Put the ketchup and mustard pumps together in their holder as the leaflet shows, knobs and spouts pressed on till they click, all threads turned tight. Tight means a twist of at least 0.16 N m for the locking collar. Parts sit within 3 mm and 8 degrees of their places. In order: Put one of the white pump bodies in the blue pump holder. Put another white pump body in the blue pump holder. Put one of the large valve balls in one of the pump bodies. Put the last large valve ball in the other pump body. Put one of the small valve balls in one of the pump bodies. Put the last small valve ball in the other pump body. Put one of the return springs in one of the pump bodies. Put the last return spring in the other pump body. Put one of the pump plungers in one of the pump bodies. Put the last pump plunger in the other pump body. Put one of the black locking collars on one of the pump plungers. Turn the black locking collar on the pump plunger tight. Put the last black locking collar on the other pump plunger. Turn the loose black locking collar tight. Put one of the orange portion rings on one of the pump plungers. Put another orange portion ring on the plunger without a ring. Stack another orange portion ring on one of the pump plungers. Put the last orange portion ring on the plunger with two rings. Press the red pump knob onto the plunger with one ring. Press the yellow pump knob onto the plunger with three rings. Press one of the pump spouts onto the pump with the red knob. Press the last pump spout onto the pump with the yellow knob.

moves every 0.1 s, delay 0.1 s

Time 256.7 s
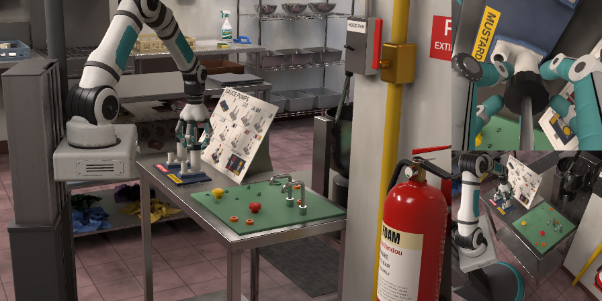C517 R476657807500600500599500516054t500465646i534489646m521528647r479529647l467489646e439528738

R499499499500447500500
R500499499500447500500
R499499499500447500500
R499499499500447500500
R499499499500447500500
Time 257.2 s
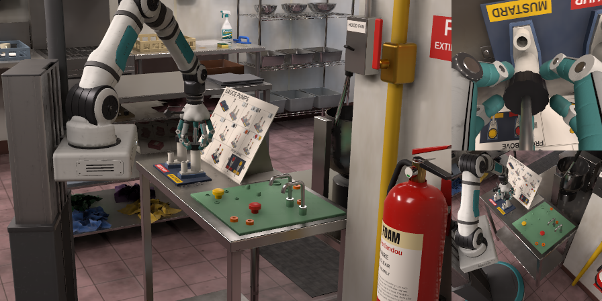C517 R476657807500600500542500591054t500465646i534489646m521528647r479529647l467489646e439528738

R500499499500447500500
R500499499500447500500
R499499499500447500500
R499499499500447500500
R499499499500447499500
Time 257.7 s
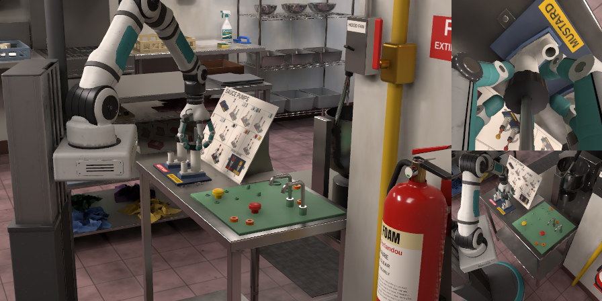C517 R476657808500600500448500585054t500465646i534489646m521528647r479529647l467489646e439528738

R499499499500447499500
R499499499500447500500
R499499499500447500500
R499499498500447500500
R499498498500447500500
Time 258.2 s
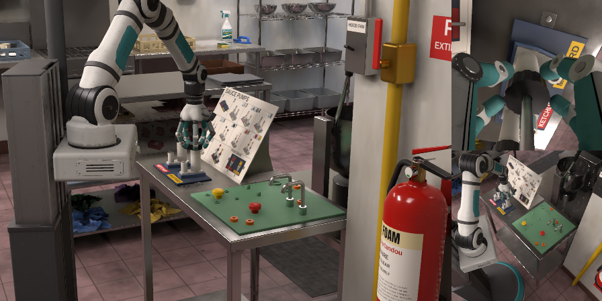C517 R476657807500600500400500504054t500465646i534489646m521528647r479529647l467489646e439528738

R500498499500447500500
R500499499501447500500
R499500499500452500500t500502500i499500500m499498500r501498500l501501500
R499499499500469500500t500505500i496501500m497496500r503496500l504501500
R499499499500486500500r503496500
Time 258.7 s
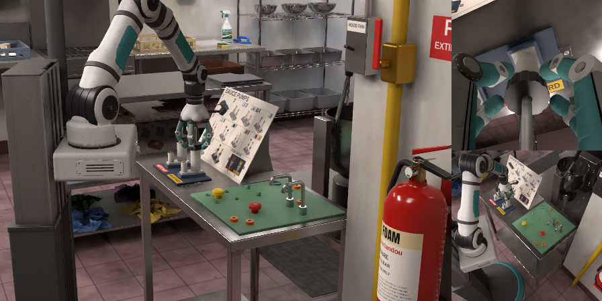C517 R476657808500600500431500428051t500467646i533490646m520527647r480527647l468490646e439528738

Rt500504500i496501500m497496500r503496500l504501500
Rt500504500i496501500m497496500r503496500l504502500
Rt500499500i496501500m499500500l504502500
Rt500502499i498501499m498497498r502497498l502501499
R499499499500505500500t500507497i493502497m494492496r506492496l507502497
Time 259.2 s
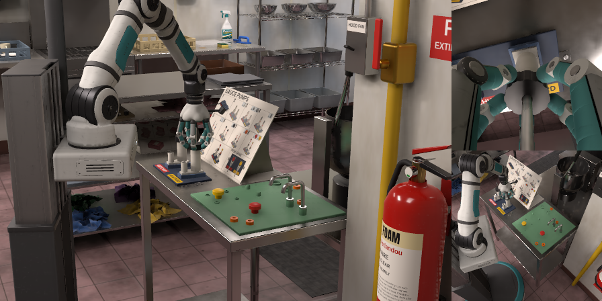C517 R476657807500600500433500426045t500469647i529491647m518525647r483524647l472491647e439528738

R499499499500523500500t500511495i487504494m491487493r509488493l512504494
R499499499500542500500t500512495i486505494m490487493r509487493l514504494
R499499499501552500500l513504494
R499498499500553500500
R499498499500553500500l512503495
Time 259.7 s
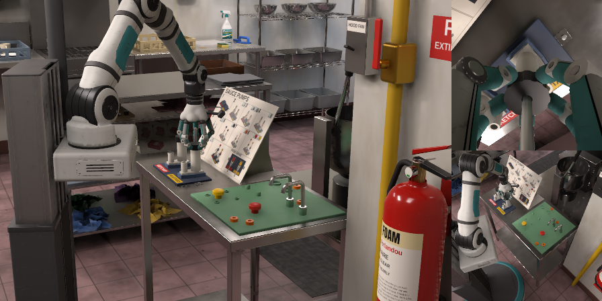C517 R476657807500600500401500488042t500470646i528491646m518523646r483523646l473491646e439528738

R500499500500553500500
R500499499500553500500
R499498499500553500500
R499498499500554500500
R499499499500554500500
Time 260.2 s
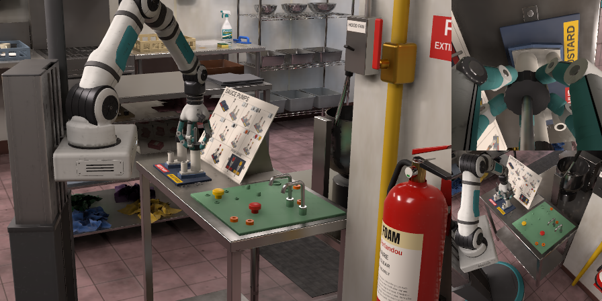C517 R476657807500600500435500576042t500470646i528491646m518523646r483523646l473491646e439528738

R499499499500553500500
R499499499500553500500
R499499499500553500500
R499499499500553500500
R499499499500553500500
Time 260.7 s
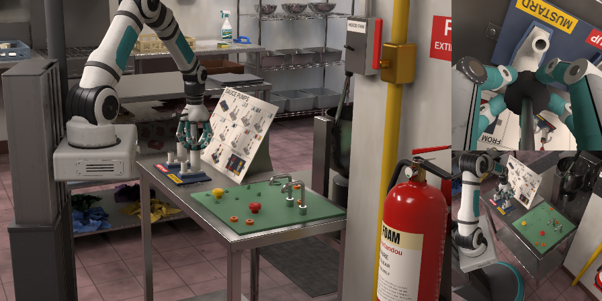C517 R476657808500600500526500596042t500470646i528491646m518523646r483523646l473491646e439529739

R499499499501553500500
R499499499501553500500
R499499499500553500500
R499499499500553500500i487505494m490489494l513502495
R499499499500553500500
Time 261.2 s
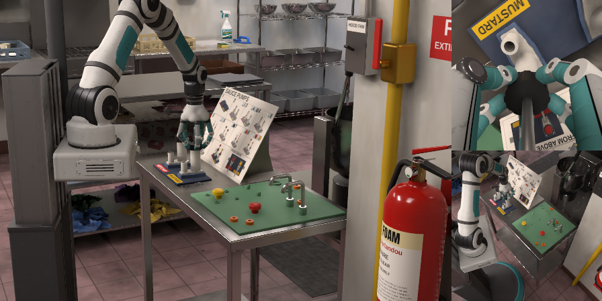C517 R476657808500600500595500532042t500470646i528491646m517523646r483523646l473491646e439529739

R499499499501554500500
R499499499501554500500
R499499499500553500500
R500499499500553500500
R500499499501553500500
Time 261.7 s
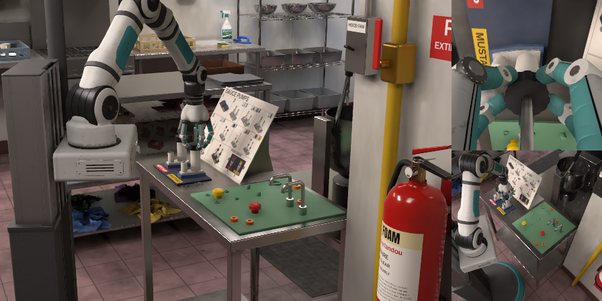C517 R476657808500600500579500439042t500470646i528491646m517524646r483523646l473491646e439529739

R499499499501553500500
R499499499500553500500
R499499499500553500500i487504494m491488494r510489494l513503494
R499499499500553500500t500510496i488504495m492489495r509490494l512503495
R499499499500539500500t500504499i495502498m496495498r504495498l505501498
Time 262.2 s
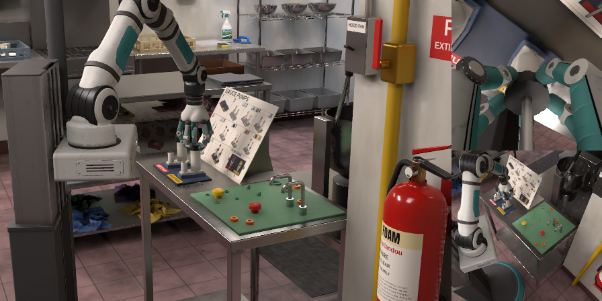C517 R476658807500600500494500400042t500470646i528491646m517523646r483523646l473491646e439529739

R500498499500520500500t500499500i500501500m499500500r499500500l500499500
R499498499500507500500i501500500m500501500l499499500
R499499499r499500500
Rt500499500i501500500m500501500r500500499l499500500
Rt500498500i502500500m501501500r499501500l498499500
Rt500496500i503499500m502503500r498503500l497499500
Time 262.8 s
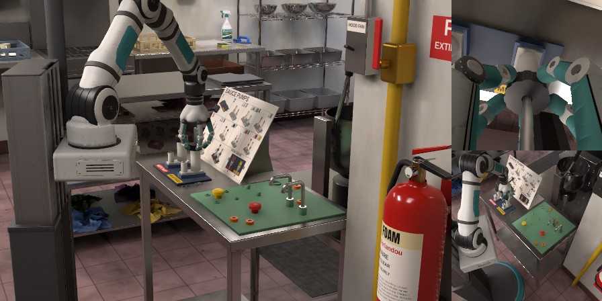C517 R476658807500600500475500403046t500468646i530491646m518525647r482524647l471490646e439529739

R499499499501490500500t500498500
R499499499501470500500l498499500
R500499499500454500500r499502500l498500500
R500499499500448499500t500499500i501499500l498500500
R499499499500447500500
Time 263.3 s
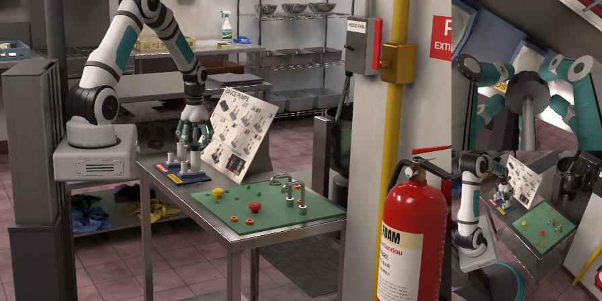C517 R476658808500600500523500403053t500466646i532490646m520528647r480527647l468489646e439529739

R499499499500447500500
R500499499500447500500r500501500
R499499498500447500500
R499499499500447500500
R499499499500447500500
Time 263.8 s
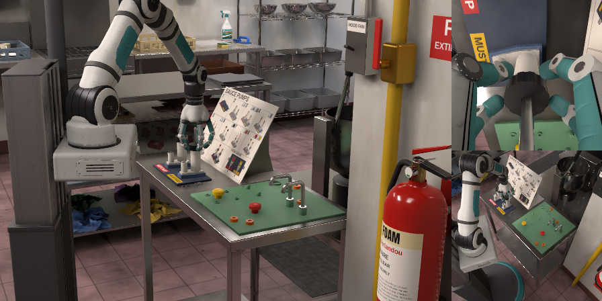C517 R476658807500600500594500465054t500465646i533489646m520528647r479529647l467489646e439529739

R500499499500447500500
R500499499500447500500
R499499499500447500500
R499499499500447500500
R499499499500447500500
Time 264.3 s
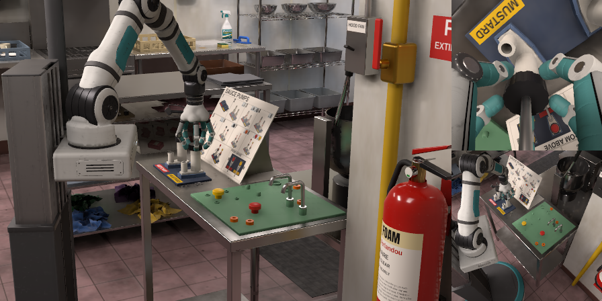C517 R476658807500600500581500558054t500465646i533489646m520528647r479529647l467489646e439529739

R499499499500447500500
R499499499500447500500
R499498499500447500500
R500498499500447500500
R500499499500447500500
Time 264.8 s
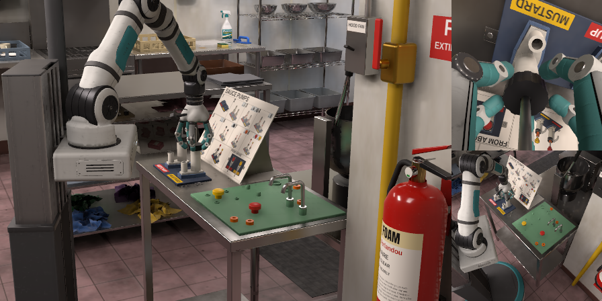C517 R476657808500600500497500600054t500465646i533489646m520528647r479529647l467489646e439529738

R499500499500447500500
R499499499500447500500
R499499499500447500500
R499499498500447500500
R499499498500447500500
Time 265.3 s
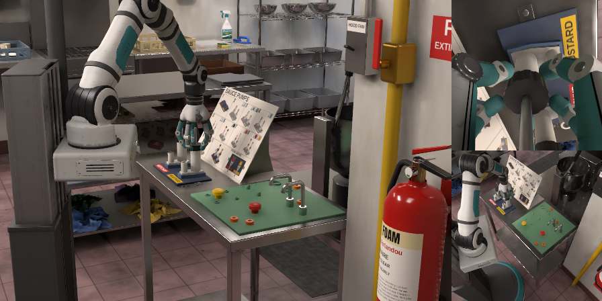C517 R476658808500600500415500553054t500465646i533489646m520528647r479529647l467489646e439529739

R499499499501447500500
R500499499501447500500
R500499499500447499500
R499498499500447499500
R499499499500450500500t500501500i499501500m499498500r501498500l501500500
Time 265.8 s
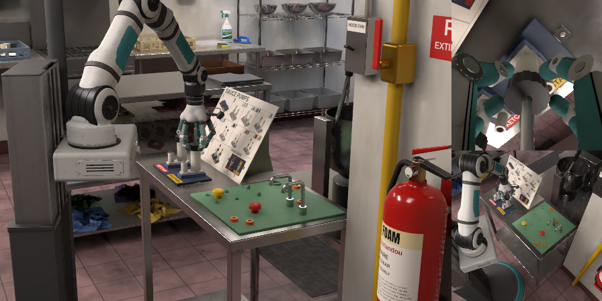C517 R476658807500600500409500459054t500465646i533489646m520528647r479529647l467489646e439529739

R499499499500467500500t500505500i496502500m497496500r503495500l504501500
R499499499500485500500m497496500
Rt500505500i496501500m497496500r503495500l504501500
R500499499500499500500t500505500i496501500m500499500r503496500l504501500
Rt500499500i500499500l504501500
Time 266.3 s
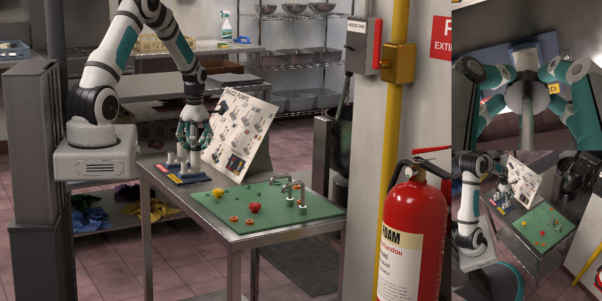C517 R476657807500600500433500426045t500469647i530490646m518525647r482524647l471490646e439529739

Rt500504498i495501498m496494497r504495497l504501498
R499499499501504500500t500507496i490503495m492489494r507490494l509503496
R499499499501521500500t500512495i485505493m489485492r510487492l512505494
R499499499500540500500m490487493r509488493
R500499499500550500500l511504495
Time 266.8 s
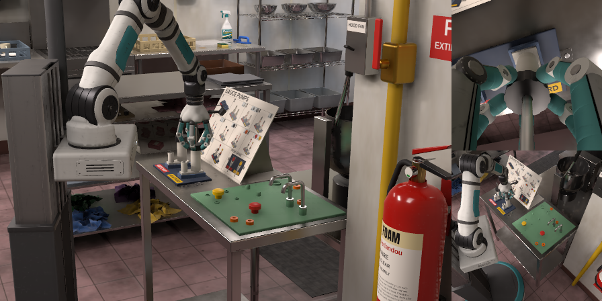C517 R476658808500600500419500441042t500470646i528490646m518523646r483523646l473491646e439529739

R499498499500552500500
R499498499500553500500
R499499499500552500500
R499499499500552500500
R499498499500552500500
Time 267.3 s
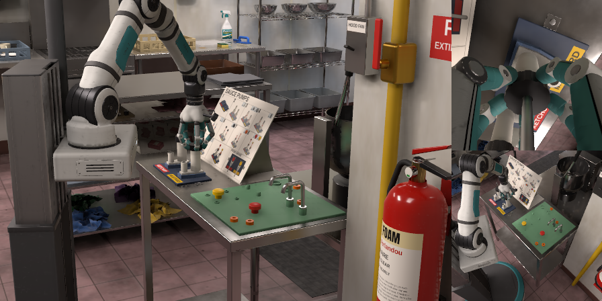C517 R476658808500600500405500532042t500470646i528491646m517523646r483522646l473491645e439529739

R499498499500552500500
R499499499500552500500
R499499499500552500500
R499499499500552500500
R499499499501552500500
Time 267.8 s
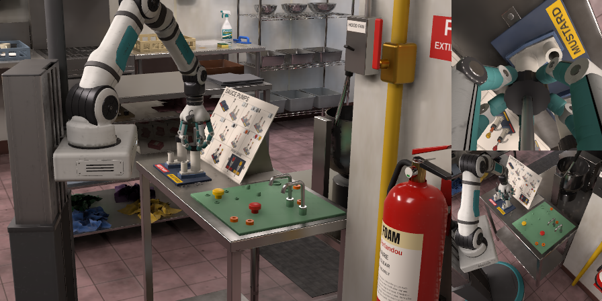C517 R476658808500600500472500596042t500470646i528491646m517523646r483522646l473491645e439529739

R499499499501552500500
R499499498500552500500
R499499499500553501500
R499499499501553500500
R499499499501552500500
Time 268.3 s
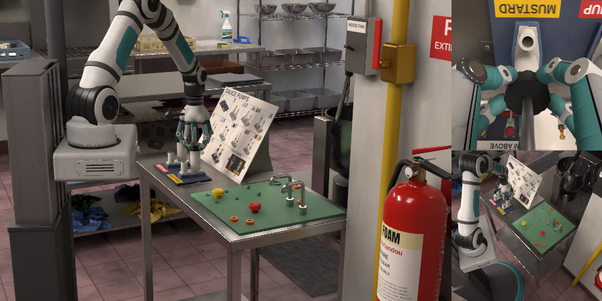C517 R476658808500600500563500578042t500471646i528491646m517523646r483522646l473491645e439529739

R499499499500552500500
R499499499500552500500
R499499499500552500500
R499499499501552500500
R500499499501552500500
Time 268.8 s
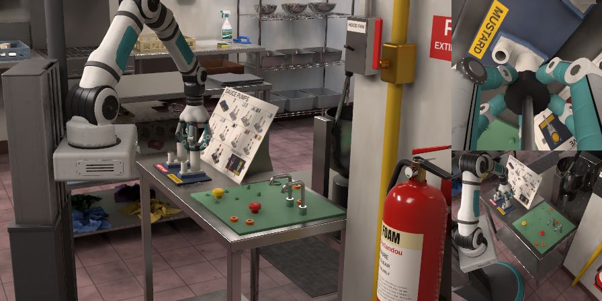C517 R476658807500600500600500493042t500470646i528490646m518523646r484523646l473492645e439529739

R500499499500552500500i487507495m489489494l511502496
R500499500500551500500m487490494l512500496
R499499500500536500500i489511495m485492494r505486494l513497495
R499499499i492515495m483495494r501483494l516491495
Ri494519495m482495494r497480494l516486495
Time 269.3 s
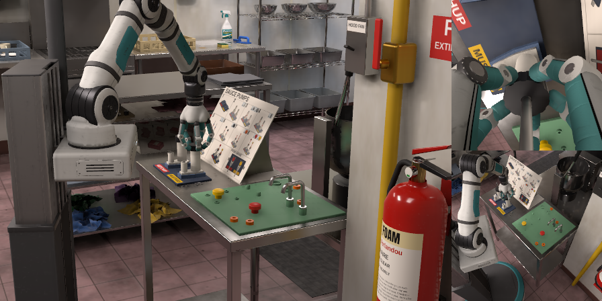C517 R476658807500600500567500426041t500471646i524484645m521520646r491527645l471500645e439529739

Rm481496494r495480494
Rt500509497i492512496m484496495r500484495l513493496
R499498499t500504498i497505498m494498498r500494498l505498498
Rt500500499i500500499m502499500r501501500l500501500
R499498499t500499500i501500500m502499500r500501500l499500500
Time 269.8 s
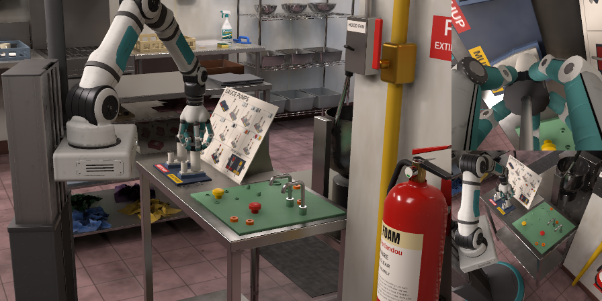C517 R476658807500600500567500426042t500470646i524483645m519521646r490527646l471500645e439529739

R499498499500503500500m502500500l499499500
Rt500499500i501501500r499500500l499498500
Rt500498500i502501500m501501500r498501500l498498500
Rt500495500i507501500m502505500r493504500l495495500
Ri508503501m501506500r490503500l496492501
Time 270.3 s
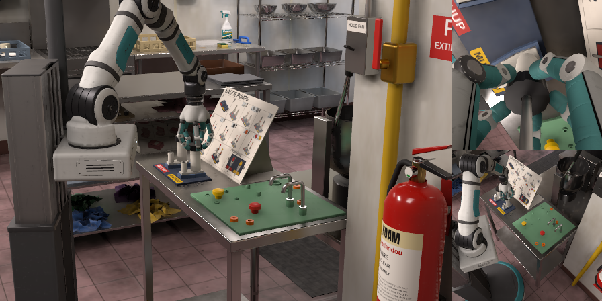C517 R476658807500600500565500424047t500468646i527483645m522522646r490529646l468499645e439529739

Ri507504501m500506500r491501500l497492501
R500498499i504504501m499504500r494499501l499494501
R500489499
R499476499i501502500l500498500
R499461498
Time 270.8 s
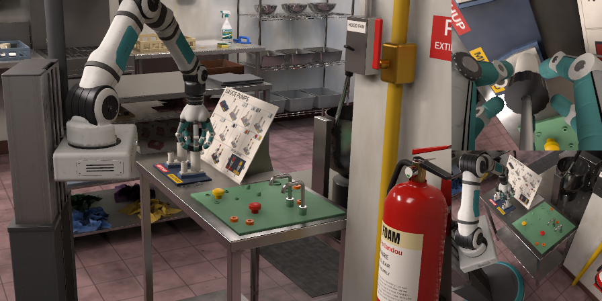C517 R476655808499600500565500424057t500464646i534488646m522529646r479530647l465490646e438527737

R499451498t500501500i500501500m499500500r500499500l501499500
R502455489500495499500t500504500i496502500m497497500r502496500l504500500
R506467476500489500500t500508500i493502500m495494500r503495500l507502500
R511481463500484500500t500505500i496501500m497497500
R514492455500482500500t500505500i495501500m497496500r503495500l504501500
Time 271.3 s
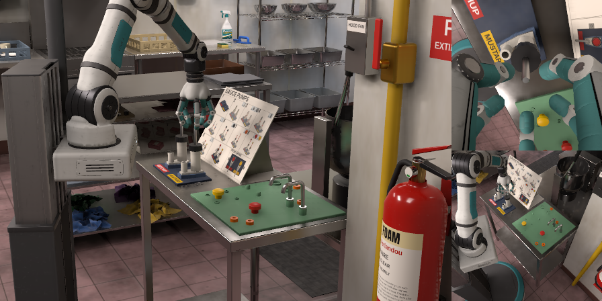C517 R477635801500600500573500431048t500469646i531490647m519526647r481527647l469490646e433518724

R514498451500481500500t500504500i496502500m497497500r503495500l504501500
R514500451499481500500t500502499i496501499m498497499r502497498l503501499
R514500451499482500500t500501500i500501500m499500500r501499500l500500501
R514500451499482500500t500501500i498500500m499499500r501499500l501500500
R514500451500481500500t500503499i495502498m497496498r503496498l504501498
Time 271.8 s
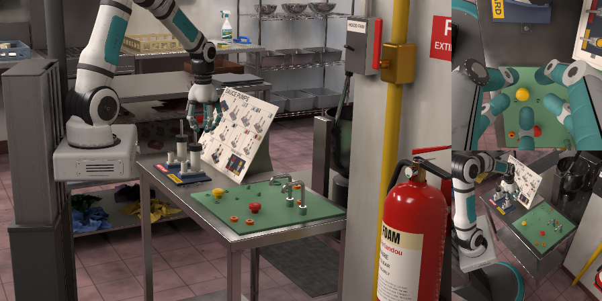C517 R485634776500600500592500460039t500473646i527492646m516523646r484522646l473491646e432512710

R514502451500481500500t500500501i500500501m501500500r500500501l501500500
R514507452499481499500t500501500i499500500m500499500r501499500l501501500
R514511453499481499500t500504498i495502498m497496498r503495498l505502498
R513515454499481500500t500499500i501500500m500500501r500501500l500500501
R513519455500482500500t500499501i501500501r499501501
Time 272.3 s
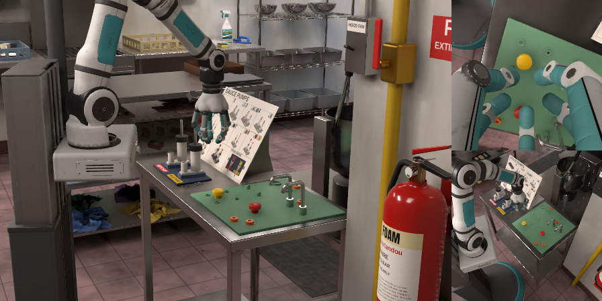C517 R493638750500600501600500494031t500476645i523493645m514520645r486519645l477493645e431510702

R512523457500482499500
R512525458499481499500
R512525458499481500500
R512525458499481500500
R511525458500481499500
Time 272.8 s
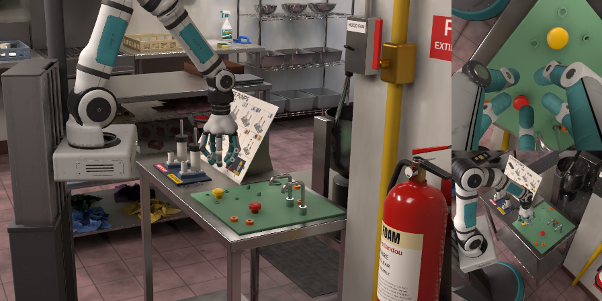C517 R500651728499600500596501528036t500474647i525492647m515521647r485521647l475492647e440512699

R511526458500481499500
R512526458499482499500
R512525459499482499500
R510522464500484500500
R508517471500487500500
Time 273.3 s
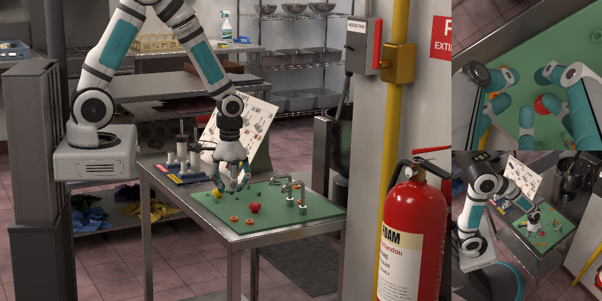C517 R507665706500600501581500559036t500474647i525492647m515521647r485521647l475492647e453518694

R505510482499492499500
hold
hold
hold
R500509499
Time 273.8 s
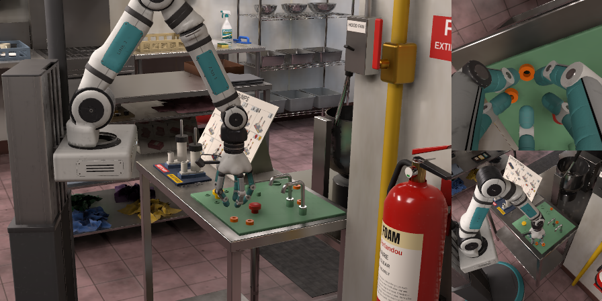C517 R509669700500600500575500566036t500474647i525492647m515521647r485521647l475492647e456519693

R500519499
R500524500
R500524500
R499519499
R498513499t500502500i498501500m499499500r502498500l502501500
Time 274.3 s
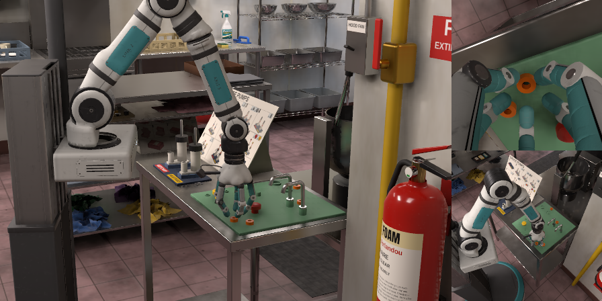C517 R509680700500600500575500566036t500474647i525492647m515521647r485521647l475492647e466526694

R499507499t500506500i495502500m497496500r504495500l505502500
Ri495502500
R499501499t500506500i495501500m497496500r503495500l505502500
Rt500502499i498500499m499499499r501498499l502501499
Rt500506497i492502496m495494496r505494496l508502496
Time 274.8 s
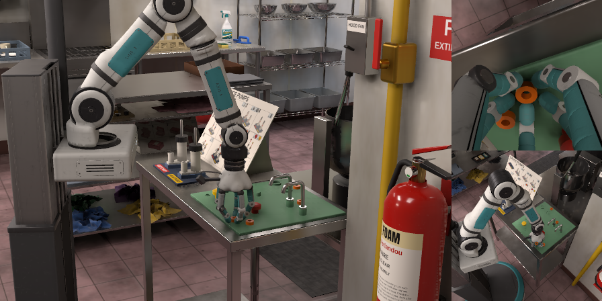C517 R509682700500600500575500566024t500481647i520494647m512517647r488516647l480494647e467527695

Rt500509495i487504493m492489493r508489493l513504493
R499499500t500511495i485505492m491488493r509487492l515504492
R498489503i487504494l513504494
R496478508
R491470521500501500500m494490494
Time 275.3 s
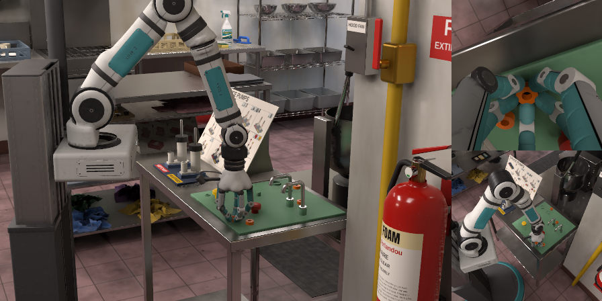C517 R509680701500600500575500566018t500483646i516494645m510514645r490514645l483495645e463524695

R487467533500503500500i488505493
R485468540500503500500
R485470542501503500500
R484471543t500509495r507489493
R484470543501502501500
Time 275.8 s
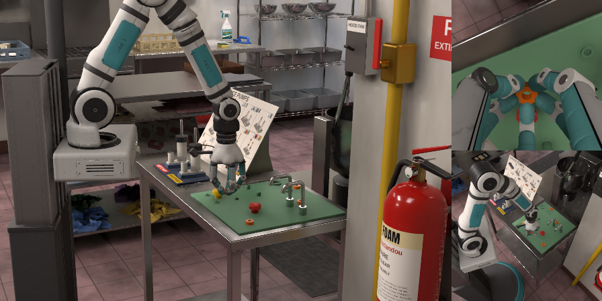C517 R502663721501600500578500563018t500483646i516494645m510514645r490514645l483495646e447515701

R484470543500503501500
R484471543500503500500
R484471543501503500500
R484470543501503501500
R485470543501503501500
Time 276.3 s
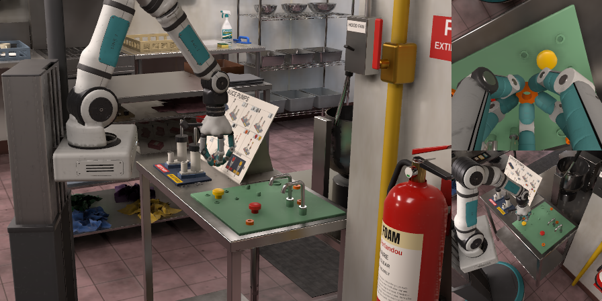C517 R494648744501600499581500559018t500483646i516494645m510514645r490514645l483495646e434511704

R485471543501503500500
R484474544
R483478546501502501500
R483483548501503501500
R483487549500503501500
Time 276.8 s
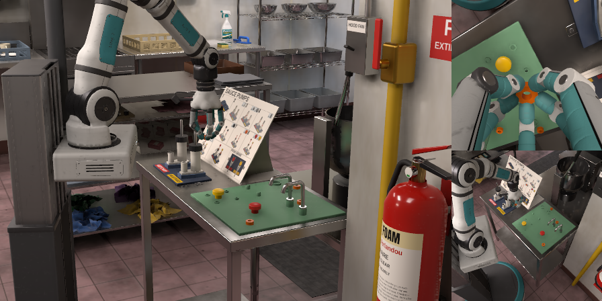C517 R485635768500600500584500555018t500483646i516494645m510514645r490514645l483495646e430511709

R482492549500503500500
R482496550501503500500
R482498550501503500500
R482499550
R481499550501502500500r506489494l513503493
